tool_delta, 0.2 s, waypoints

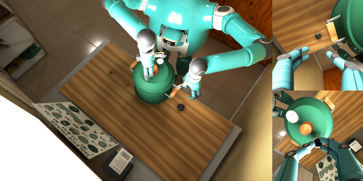R -1 881 518, 0 100 -2, 12 -2 -99, 12, tips 0 -16 146, 12 14 146, -12 14 146. L 207 986 453, 1 100 0, -41 0 91, 45, tips 0 32 146, 12 -30 147, -12 -30 146. Base. Camera 2087, -6 90 42, 100 6 0

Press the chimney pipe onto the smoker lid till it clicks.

R500500513501500500501t500499499i500502501m500501501 L501500500500501500501t500501500i500500500m500500500 B500500500
